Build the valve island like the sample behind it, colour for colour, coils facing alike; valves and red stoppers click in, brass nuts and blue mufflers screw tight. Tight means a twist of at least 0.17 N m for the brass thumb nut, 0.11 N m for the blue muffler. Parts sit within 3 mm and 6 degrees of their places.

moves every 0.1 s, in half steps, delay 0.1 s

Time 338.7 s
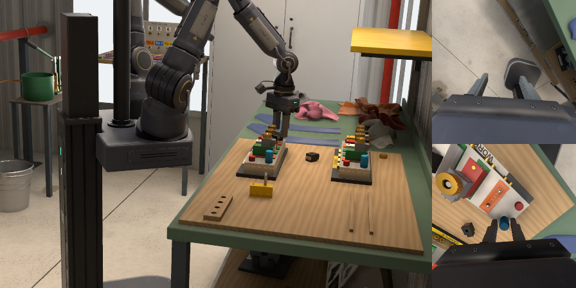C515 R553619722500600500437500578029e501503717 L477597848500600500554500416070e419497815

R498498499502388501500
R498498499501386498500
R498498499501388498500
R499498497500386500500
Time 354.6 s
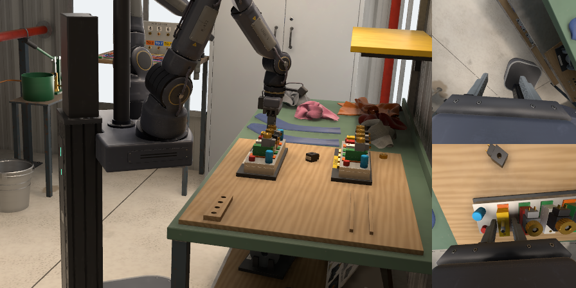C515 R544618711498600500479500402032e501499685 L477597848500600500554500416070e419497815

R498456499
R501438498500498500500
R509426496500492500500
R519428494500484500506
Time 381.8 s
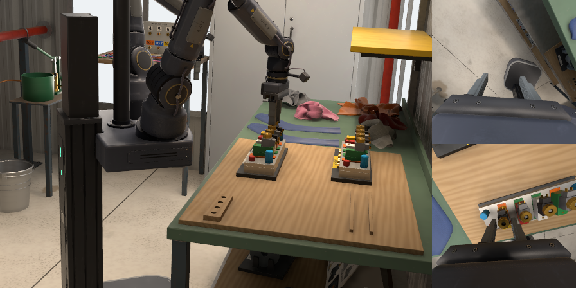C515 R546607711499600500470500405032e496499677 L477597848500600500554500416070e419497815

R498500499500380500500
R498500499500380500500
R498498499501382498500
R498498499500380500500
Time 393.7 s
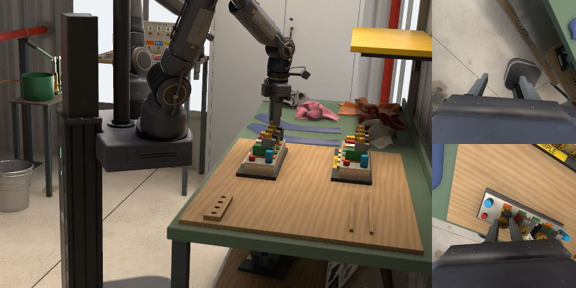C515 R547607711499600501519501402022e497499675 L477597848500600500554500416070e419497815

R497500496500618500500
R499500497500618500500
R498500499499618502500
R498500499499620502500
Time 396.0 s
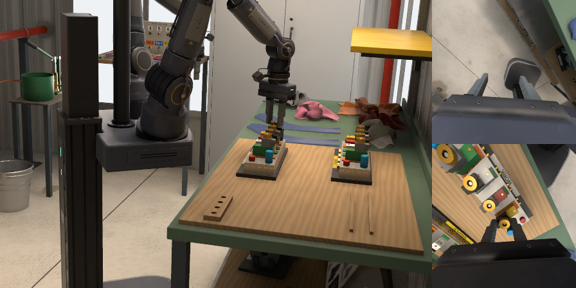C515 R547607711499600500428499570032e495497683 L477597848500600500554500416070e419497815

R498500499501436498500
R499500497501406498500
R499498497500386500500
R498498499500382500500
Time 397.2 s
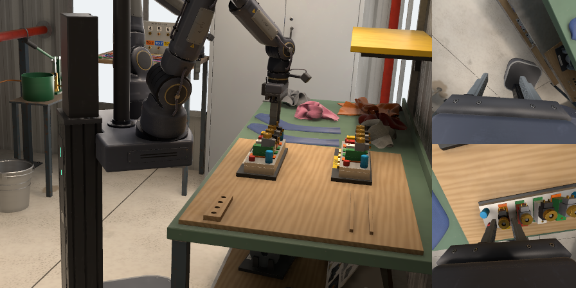C515 R547607711499600500479500402032e497499676 L477597848500600500554500416070e419497815

R498500499500378500500
R498498499500382500500
R498498499500380500500
R498498499500382500500
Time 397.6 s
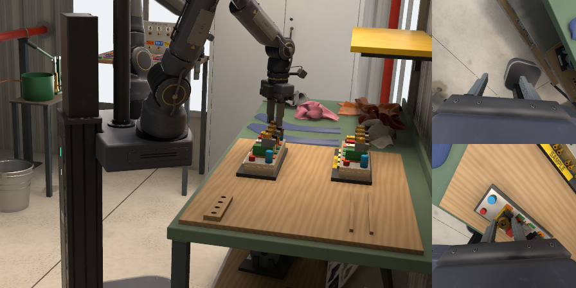C515 R547607711499600500562500421032e498500674 L477597848500600500554500416070e419497815

R498500499501380498500
R498500499501380498500
R499498497500380500500
R498498499500380500500
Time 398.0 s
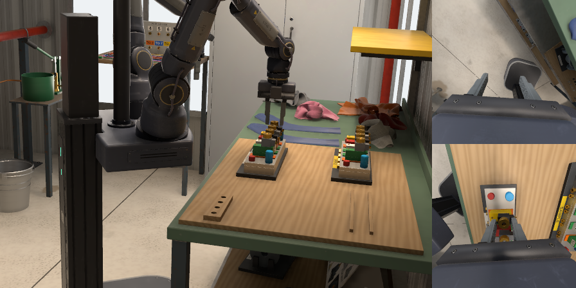C515 R547607711500600500599500484032e499500672 L477597848500600500554500416070e419497815

R498500499500382500500
R498500499500380500500
R498498499500378500500
R498498499503382499500
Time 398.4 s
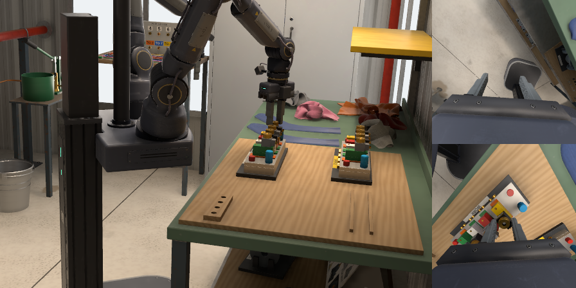C515 R547607711499600500569501573032e500502670 L477597848500600500554500416070e419497815

R498500499501382498500
R499500497500380500500
R498498499500392500500
R498498499500416500500
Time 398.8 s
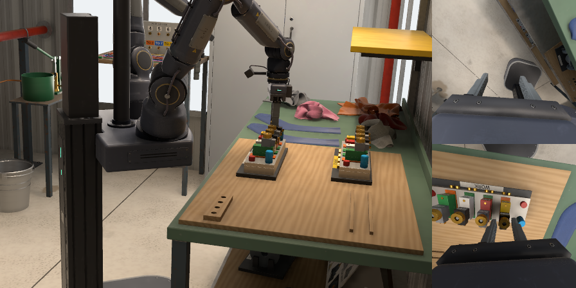C515 R547607711500600500490500600032e500503668 L477597848500600500554500416070e419497815

R498498499500450500484
R498500499500478500500
hold
hold
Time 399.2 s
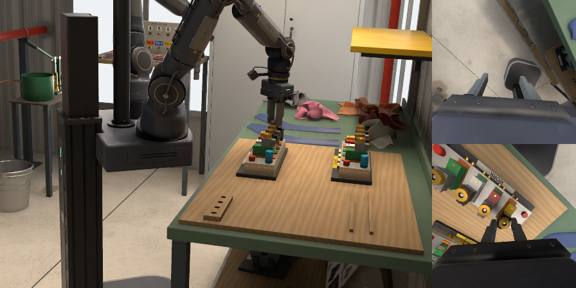C515 R547607711499600500451500587032e501503666 L477597848500600500554500416070e419497815

hold
hold
R498498499500512500492
R498500499500534500500
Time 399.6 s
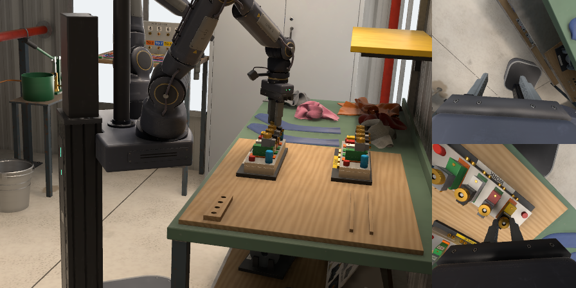C515 R547607711499600500451500587024e501503666 L477597848500600500554500416070e419497815

R498500499500564500500
R498500499501594498500
R498500499501612498500
R498500499500616500500
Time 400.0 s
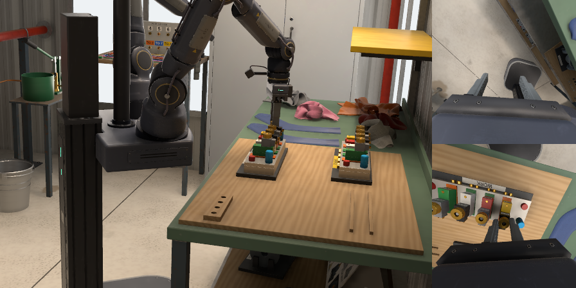C515 R547607711500600500501500600024e500503668 L477597848500600500554500416070e419497815

R498500499500620500500
R498500499500620500500
R498500499500618500500
R498500499500618500500
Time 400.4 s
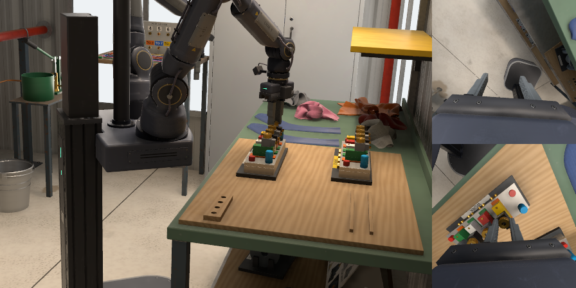C515 R547607711499600500576500564024e499501670 L477597848500600500554500416070e419497815

R498500499500620500500
R498500499500622500500
R498500499498620499500
R498500499498620499500
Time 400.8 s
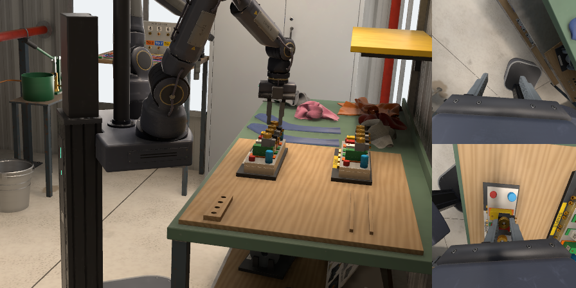C515 R547607711499600500599501484024e499500672 L477597848500600500554500416070e419497815

R498500499498622499500
R498500499501618498500
R499500497501618498500
R499500497500622500500
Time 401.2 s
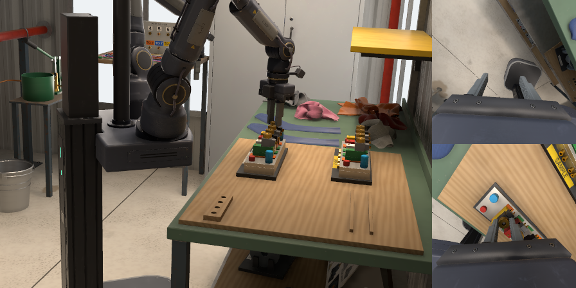C515 R547607711499600501553501415024e498499675 L477597848500600500554500416070e419497815

R499500497500620500500
R499500497497620501500e499498506
R499500497497620501500
R499500497500622500500
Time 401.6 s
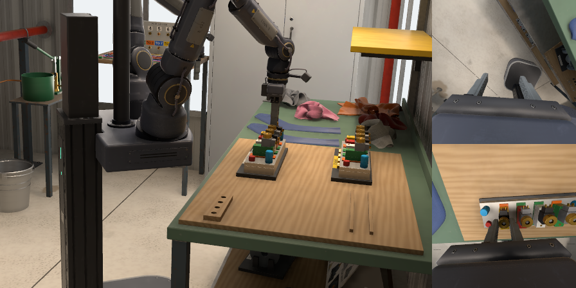C515 R547607711499600500470500405024e497499676 L477597848500600500554500416070e419497815

R499500497500620500500
R499500497500622500500
R499500497499618502500
R499500497499620502500
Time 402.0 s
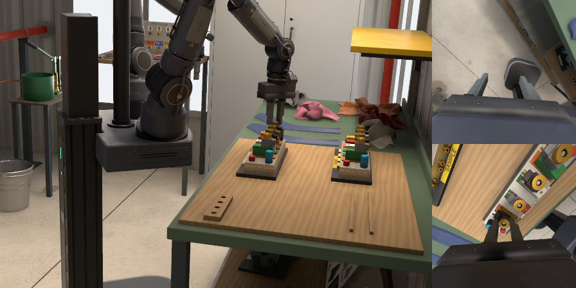C515 R547607711500600501408500462024e496498679 L477597848500600500554500416070e419497815

R499500497499618502500
R499500497499618502500
R497500496497606501500
R499500497498584499500
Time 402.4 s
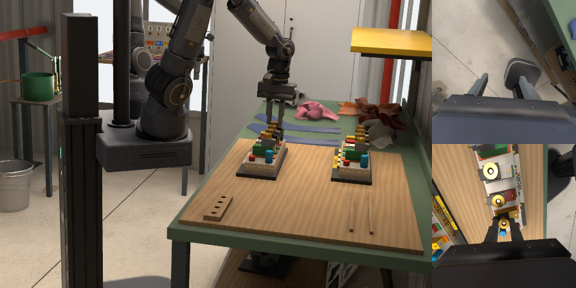C515 R547607711499600501410499544024e496497682 L477597848500600500554500416070e419497815

R497500496500552500500
R497500496500524500500
hold
R498500499498500499500
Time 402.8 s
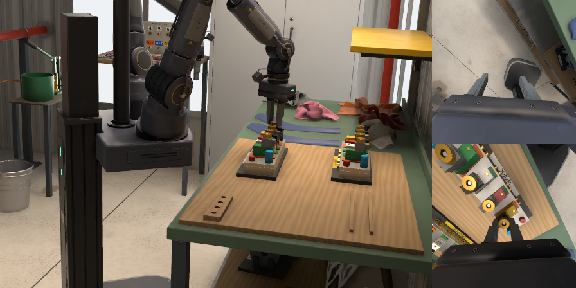C515 R547607711499600501429499570024e495497683 L477597848500600500554500416070e419497815

hold
hold
R497500496500500500510
R497500496500500500509
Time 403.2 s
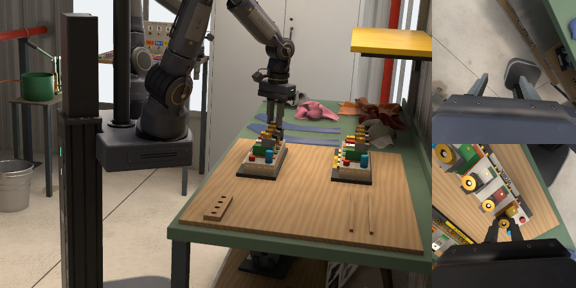C515 R547607711499600501429499570024e495497683 L477597848500600500554500416070e419497815

hold
hold
R500498500
hold
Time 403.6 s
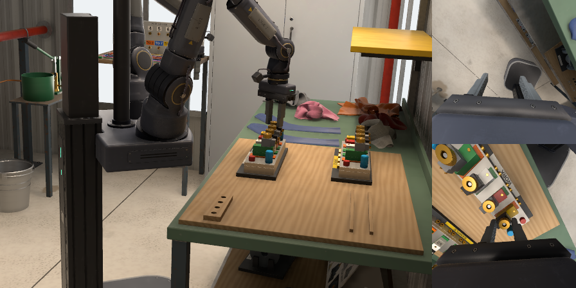C515 R547608711499600501429499570033e495497683 L477597848500600500554500416070e419497815

R498498499500488500500
R498498499500468500500
R498500499500442500500
R498500499501414498500
